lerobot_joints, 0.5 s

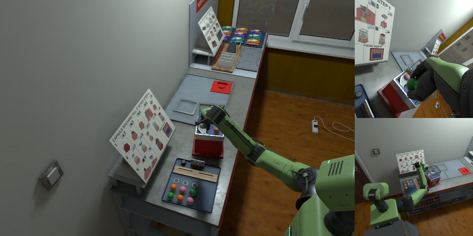R joints 41 42 98 -113 38, 530 -502 304, -2 -15 -99, 49 -86 13, 30, tips 14 24 124, 24 69 125, 7 69 125, -10 43 56. Torso joints 719. Base. Camera 335 426 1210, 26 -69 -67, -94 -34 -2
{"j1.pos": 41.3, "j2.pos": 41.7, "j3.pos": 97.9, "j4.pos": -112.9, "j5.pos": 38.1, "grip.pos": 31, "thumb_x.pos": 14.5, "thumb_y.pos": 24.1, "thumb_z.pos": 124.2, "index_x.pos": 23.8, "index_y.pos": 69.0, "index_z.pos": 125.3, "middle_x.pos": 6.6, "middle_y.pos": 68.6, "middle_z.pos": 125.4, "ring_x.pos": -9.9, "ring_y.pos": 42.9, "ring_z.pos": 56.0, "t1.pos": 719.4, "forward.pos": 0.0, "left.pos": 0.0, "turn_left.pos": 0.0}

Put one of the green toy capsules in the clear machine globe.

{"j1.pos": 47.4, "j2.pos": 49.9, "j3.pos": 85.7, "j4.pos": -112.9, "j5.pos": 36.4, "grip.pos": 16, "thumb_x.pos": 15.5, "thumb_y.pos": 34.9, "thumb_z.pos": 122.1, "index_x.pos": 22.9, "index_y.pos": 63.1, "index_z.pos": 124.1, "middle_x.pos": 6.5, "middle_y.pos": 63.8, "middle_z.pos": 124.0, "ring_x.pos": -9.9, "ring_y.pos": 43.0, "ring_z.pos": 56.0, "t1.pos": 719.4, "forward.pos": 0.0, "left.pos": 0.0, "turn_left.pos": 0.0}
